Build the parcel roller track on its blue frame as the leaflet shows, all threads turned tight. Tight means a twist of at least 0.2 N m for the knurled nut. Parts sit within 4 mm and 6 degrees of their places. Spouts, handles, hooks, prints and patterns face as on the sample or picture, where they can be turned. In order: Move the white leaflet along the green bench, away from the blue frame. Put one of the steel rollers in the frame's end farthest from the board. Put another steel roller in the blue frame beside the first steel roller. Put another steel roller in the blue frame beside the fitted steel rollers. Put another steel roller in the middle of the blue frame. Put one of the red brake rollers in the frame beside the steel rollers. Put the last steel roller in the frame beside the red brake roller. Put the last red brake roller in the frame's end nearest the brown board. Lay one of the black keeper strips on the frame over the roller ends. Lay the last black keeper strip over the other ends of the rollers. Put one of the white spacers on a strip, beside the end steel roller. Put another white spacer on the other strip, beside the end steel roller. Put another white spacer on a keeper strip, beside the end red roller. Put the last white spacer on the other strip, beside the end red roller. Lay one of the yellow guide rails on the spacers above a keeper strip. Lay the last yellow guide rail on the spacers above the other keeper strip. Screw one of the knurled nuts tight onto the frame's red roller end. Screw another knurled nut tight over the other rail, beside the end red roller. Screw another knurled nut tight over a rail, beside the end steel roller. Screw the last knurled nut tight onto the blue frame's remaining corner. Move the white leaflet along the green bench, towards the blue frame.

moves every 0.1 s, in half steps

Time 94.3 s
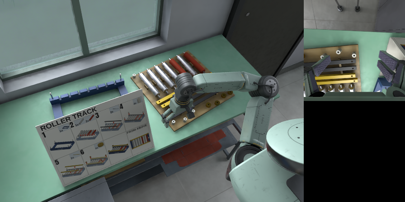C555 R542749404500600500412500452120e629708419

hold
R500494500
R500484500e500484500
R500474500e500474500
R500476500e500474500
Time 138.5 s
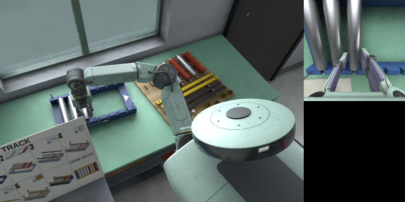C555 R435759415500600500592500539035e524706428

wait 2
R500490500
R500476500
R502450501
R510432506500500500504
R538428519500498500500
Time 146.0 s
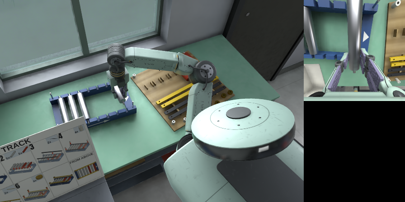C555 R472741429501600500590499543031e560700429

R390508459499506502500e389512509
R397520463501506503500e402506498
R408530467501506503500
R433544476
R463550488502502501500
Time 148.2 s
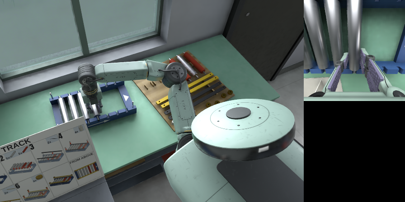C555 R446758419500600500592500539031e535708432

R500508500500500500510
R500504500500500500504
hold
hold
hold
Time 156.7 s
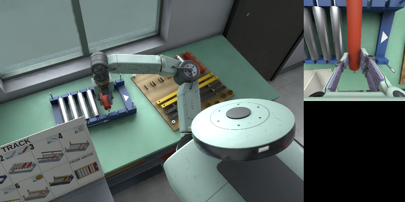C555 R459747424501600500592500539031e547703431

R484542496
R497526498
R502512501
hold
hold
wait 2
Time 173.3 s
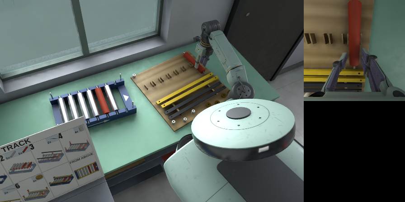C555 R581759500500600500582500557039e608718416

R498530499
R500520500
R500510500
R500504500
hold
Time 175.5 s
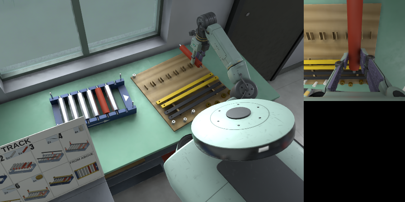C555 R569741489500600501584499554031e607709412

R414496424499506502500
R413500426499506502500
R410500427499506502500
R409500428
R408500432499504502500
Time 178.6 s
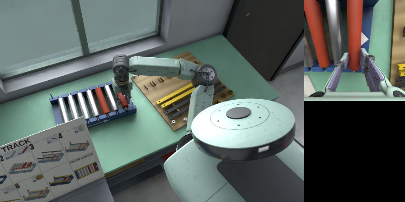C555 R478757433500600500592500539031e568710433

R500516500
R502512501
R500510500500500500510
R500504500500500500504
R500500500
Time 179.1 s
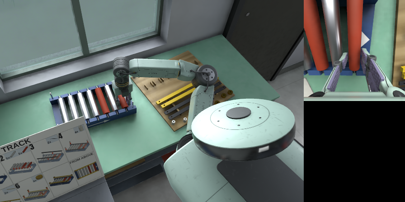C555 R478760433500600501592500539036e568711433

hold
hold
hold
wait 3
R500498500
R500488500
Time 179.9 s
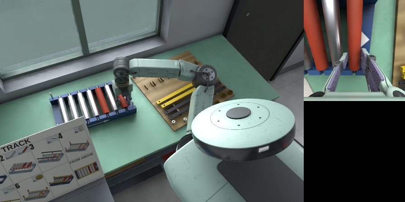C555 R478760433500600501592500539035e568711433

R500472500
R504446500
R512428500500498500486
R524434498500486500500
R535456499498472499500
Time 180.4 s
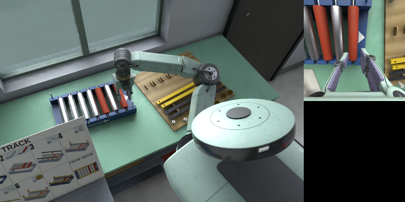C555 R481747433499600501591500542031e569705430

R544474499498464499500
R549484498500460500500
R557490497500458500500
R564494497500458500500
R570498498501460498500e563506478
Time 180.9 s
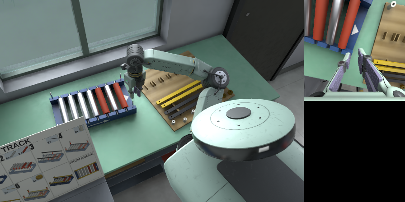C555 R492742432499600500573500568021e580710429

R573502497501460498500e570500470
R571504496498460499500e569492463
R568506497498458499500e565504466
R565504498500458500500e560508467
R565504498500458500500e557506463
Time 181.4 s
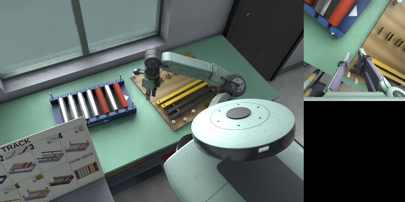C555 R512743431499600500541500591021e598710420

R564504497500458500500e558502459
R564506497501458498500e555500455
R564506497501458498500e553502454
R565506498498460499500e553496447
R570506498498458499500e557492436
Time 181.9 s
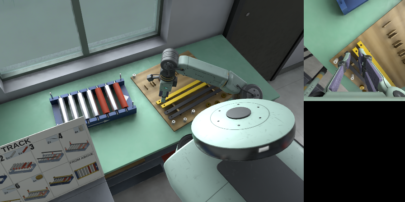C555 R528744431499600500505500600021e612711409

R575508497501458498500e555500435
R575510497501460498500e552508435
R574512498500460500500e548502431
R566514496500458500500e541504436
R559516497500458500500e535506442
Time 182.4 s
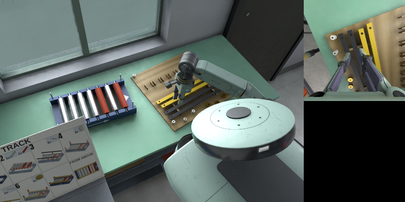C555 R547747430499600501469499595021e626711391

R548520497500460500500e525504452
R537522500499464497500e518496460
R529528498501472498500e513496464
R523532499500482500500e513506473
R516530500500492500500e512512484
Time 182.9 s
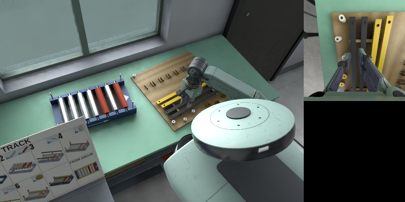C555 R557754429500600500444500583021e631712381

R506524501
hold
hold
hold
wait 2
R495504493500500500505
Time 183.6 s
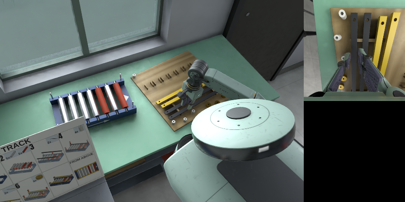C555 R558757430500600500443500582021e632714380

R491508488
R491520488
R496528495
R499528497
R500518500
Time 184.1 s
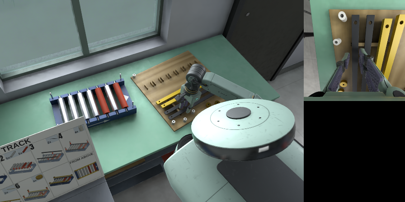C555 R556762428500600500443500582026e632716380

R500510500
hold
hold
R500500500500500500483
hold
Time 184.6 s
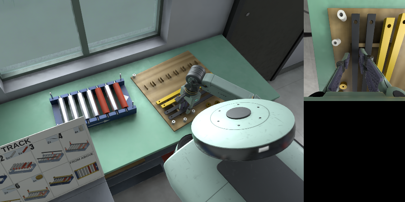C555 R556763428500600500443500583025e632717380

hold
hold
hold
hold
hold
hold
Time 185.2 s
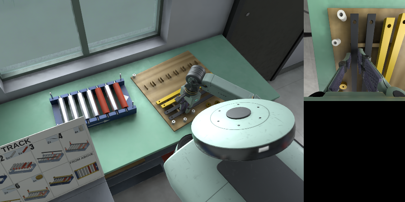C555 R556763428500600500443500582017e632717380

R500488500
R500472500
R500448500
R497428498
R482410495
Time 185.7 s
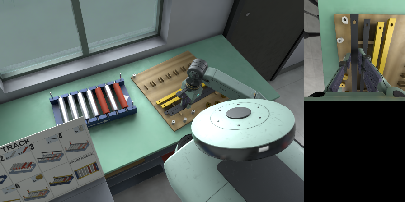C555 R556751427499600500444499583017e631712380

R462408490500502500500
R434428483498504499500e458456550
R406452475498506499500e449476579
R392478471e438488594
R388490471500504500500e429498602
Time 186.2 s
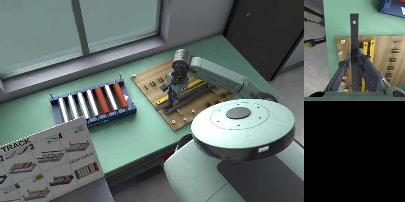C555 R535737422500600500446500584017e619703395

R387496468500504500500e420500602
R389500469499506502500e413490586
R386502470499506502500e404486577
R386500470502506501500e397484568
R388500471502504501500e395480556
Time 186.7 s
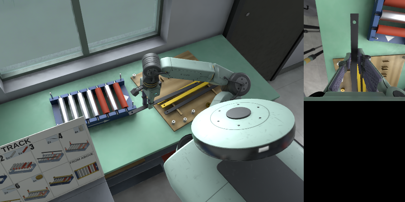C555 R506737414501600500451500587017e596700416

R389500469499504502500e388488552
R386500470499506502500e384492547
R388502471501506503500e379504544
R388500471502506501500e380498529
R388500471e377504523
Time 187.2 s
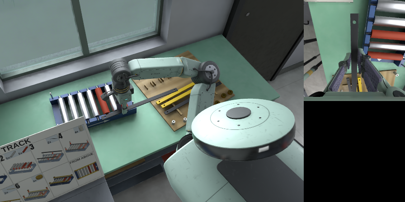C555 R478737406501600500455500589017e565698428

R385500472499506502500e375508514
R385502472501506503500e382502502
R385502472501506503500e384498490
R388502471e380514490
R391504473501504503500e386522486
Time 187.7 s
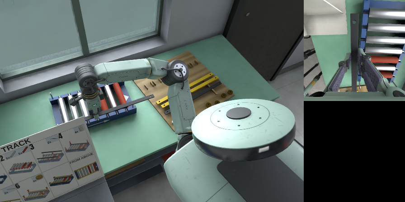C555 R449737398500600500458500591017e534699428

R403510477500504500500
R418512479500504500500
R437514485502504501500
R462516495
R481516501501502503500
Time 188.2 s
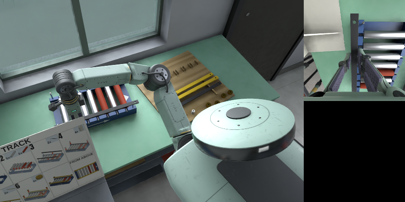C555 R433739394501600501461500592017e515701422

R495512502
hold
R500500500
hold
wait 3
R496502511
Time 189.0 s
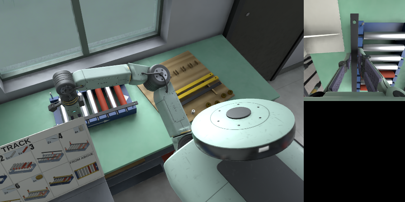C555 R432741394500600500461500592017e515702423

R493504521
R490510526
R491514525
R493512512
R498508503500498500500
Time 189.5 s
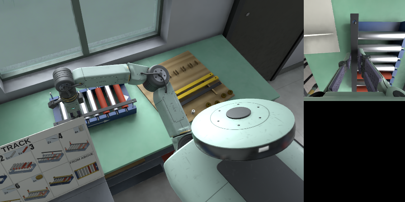C555 R430743399500600500461500592017e514704423

R500506500500500500500
R502506501500502500500
R500508500
R500510500
R500508500
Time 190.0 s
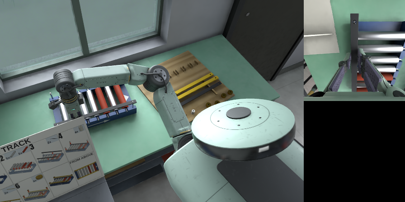C555 R430745399500600500462500592017e515705424

hold
hold
hold
R500508500500498500500
R500516500
R500514500
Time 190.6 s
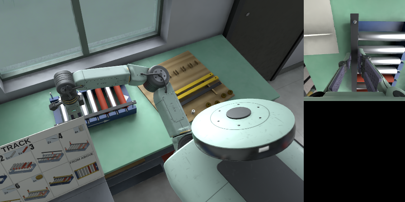C555 R430747399500600500461500592017e515706424

R500506500
hold
hold
R500508500
R500518500
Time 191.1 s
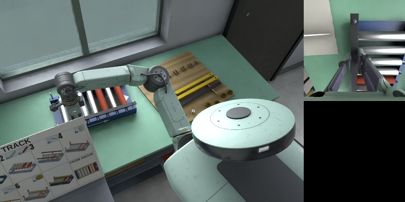C555 R430749399500600500461500592017e515706425

R499528502
R500528500
R500522500
R500512500500498500510
R500504500500498500506
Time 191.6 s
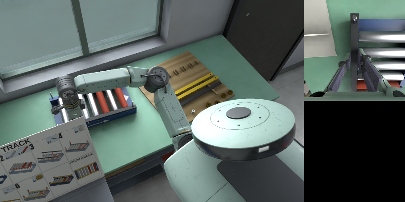C555 R430754399500600500461500592018e515709426

hold
hold
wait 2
R500490500
R500474500
R503448502
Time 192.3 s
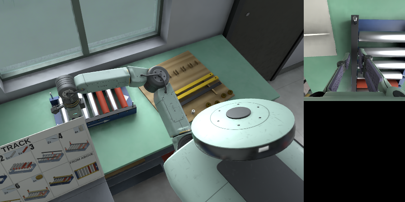C555 R430752399500600500460500592023e515708425

R516432504500500500503
R551440515500498500500
R588462527500496500500
R608484536500496500500
R615494537501496498500
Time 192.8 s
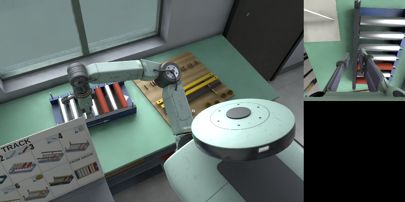C555 R445740404499600500459499591026e529703428

R616500535499494497500
R616502535
R614502534498496499500
R616502535498494499500
R616502535499494497500
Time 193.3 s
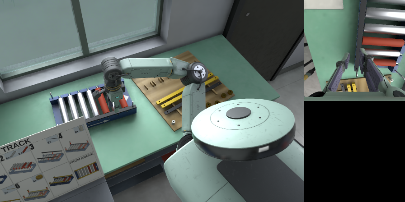C555 R474740413499600500455499589026e559707433

R613500536499494497500e621506481
R616500535501494498500e620504471
R616500535501494498500e622500459
R614502534e614504452
R613502536499496497500e611498441
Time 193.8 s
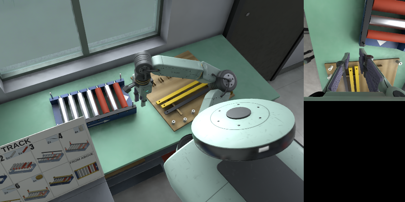C555 R503740422499600501450499587026e589709425

R614500534498494499500e607498432
R614500534498494499500e602492420
R616500535e593502421
R611502535501496498500e579500421
R613504536501494498500e572494412
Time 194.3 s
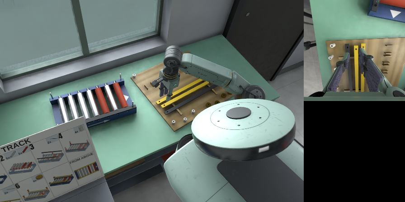C555 R529740430499600500447500585026e614709406

R611510535501494498500e565498413
R596532529501496498500e552516433
R576556524501496498500e541516443
R544566516e526512462
R524560507e516516479
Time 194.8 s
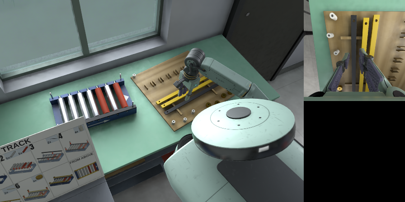C555 R554750438500600500443500583026e627712389

R506544501e509518496
R502528501500500500500
R498514499
R498504499
hold
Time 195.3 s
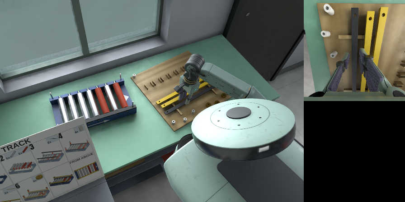C555 R555757438500600500443500582026e628715388

hold
hold
R500506500
R499514502
R499522502
R500526500
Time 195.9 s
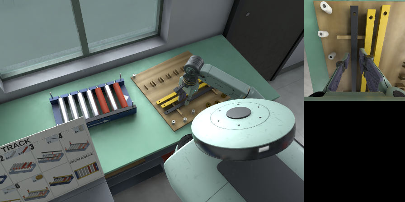C555 R555760438500600500443500582026e629716388

R500522500
R500514500
R500506500
R500502500
hold
R500500500500500500483
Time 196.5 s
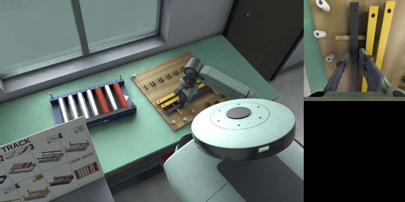C555 R555763438500600500443500582026e629717389

hold
hold
hold
hold
hold
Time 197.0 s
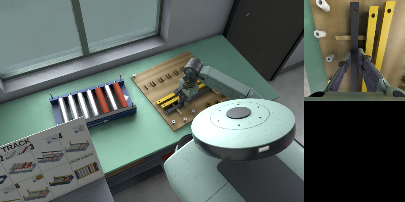C555 R555763438500600500443500582018e629717388

hold
hold
R500488500
R500472500
R500444500
R496422500
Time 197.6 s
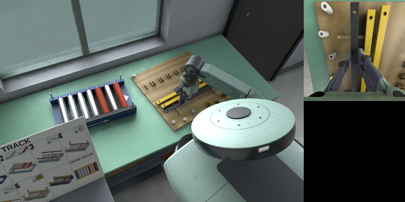C555 R555757438500600500443500582017e628715388

R478406499
R452408500500502500500
R419430501500504500500e444454555
R396456501500506500500e430474580
R383482501e423492592
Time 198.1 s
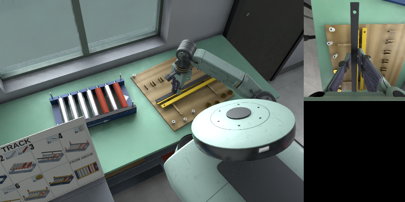C555 R540738438500600500446500584017e617704399

R380492501500504500500e417492586
R376498499500506500500e410480574
R380500501
R378500500502506501500
R377502502502506501500e397498561
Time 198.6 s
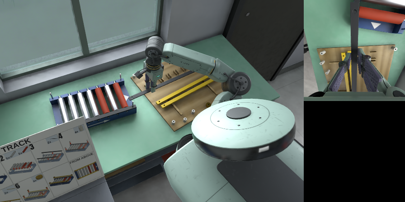C555 R509737438501600500449501586017e593698417

R380502501502506501500e394506558
R379502503499504502500
R377500502501504503500
R380500501502506501500e386512532
R378500500502506501500e379518528
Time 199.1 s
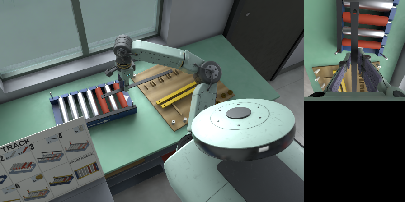C555 R478736438500600500453500588017e564699428

R379504503502506501500
R380500501502504501500
R380500501502504501500
R379500503502504501500
R381502504501504503500
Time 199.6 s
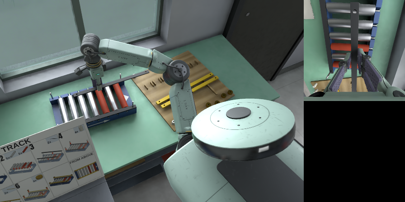C555 R447737438501600499457501590017e533700428

R383504503501504503500
R392506504503504502500
R408510504503504502500
R429514504502504501500
R457516503502504501500
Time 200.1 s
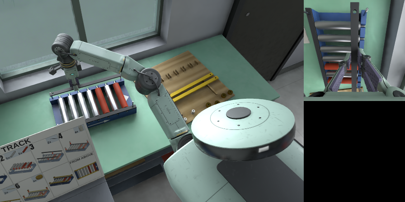C555 R421738438500600499460501592017e505704418

R479516504
hold
hold
hold
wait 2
R500502500
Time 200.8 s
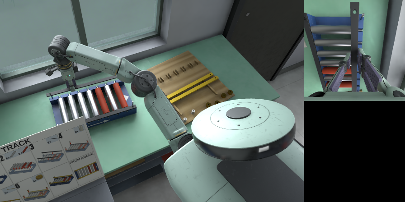C555 R419740438500600500461500592017e502706417

hold
hold
hold
R496502511
R493504521
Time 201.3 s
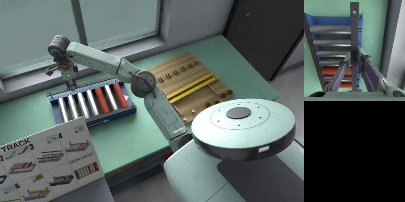C555 R418741439500600500461500592017e502706417

R490510526
R492514523
R495514513
R497510505
R499506502
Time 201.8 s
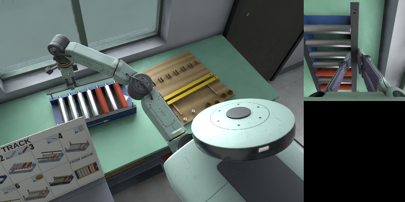C555 R416744444500600500461500592017e498708415

R502504501
R502508501
R500510500
R498508499
hold
